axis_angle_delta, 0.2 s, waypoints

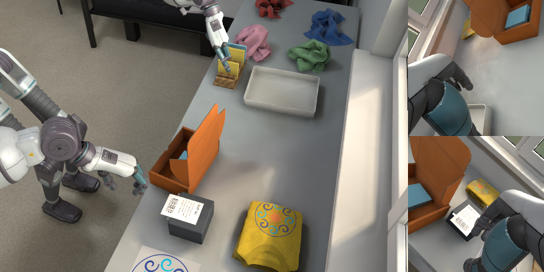R 668 -355 938, 0 0 -100, 96 28 0, 44, tips 21 26 153, 30 90 154, 5 91 154. L 755 312 918, 22 15 -96, -57 82 0, 72, tips 22 5 153, 21 -121 154, 9 -54 93. Base. Camera 1067 -850 1830, -21 63 -75, 95 32 0

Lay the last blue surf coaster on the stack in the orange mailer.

right position: 0.0 0.0 0.0; rotation: -0.87 0.48 -0.04 0.1; gripper: 4.4; thumb: 0.0 0.0 0.0; index: 0.0 0.0 0.0
left position: 0.2 11.7 -1.4; rotation: 0.21 -0.11 0.97 28.4; gripper: 7.2; thumb: -0.1 0.0 0.0; index: 0.0 0.0 0.0; middle: 0.0 0.0 0.0
base: 0.0 0.0 0.0
